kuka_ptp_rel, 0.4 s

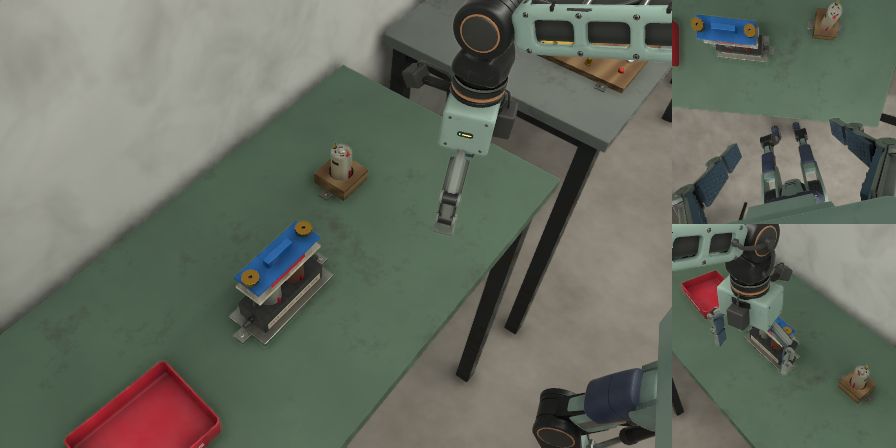R joints -10 9 -23 101 4 71 -14, 449 -81 1137, 0 0 -100, 0 -100 0, 138. Torso joints 374. Base. Camera 418 552 1841, 19 -59 -79, -95 -31 1

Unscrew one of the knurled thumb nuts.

PTP_REL {A1 0.00, A2 0.60, A3 0.06, A4 -0.47, A5 0.15, A6 0.08, A7 0.04}
SET_base({forward 12.3, left 2.7, turn_left 0.00})
